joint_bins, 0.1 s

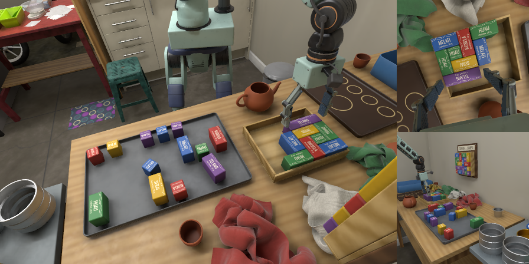R joints -29 44 9 86 -12 44 26, 521 337 869, 11 3 -99, 31 -95 0, 112. Torso joints 335. Camera 982 67 1352, -65 -7 -75, -2 100 -8

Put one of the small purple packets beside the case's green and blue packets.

133 120 127 136 131 126 131 208 128
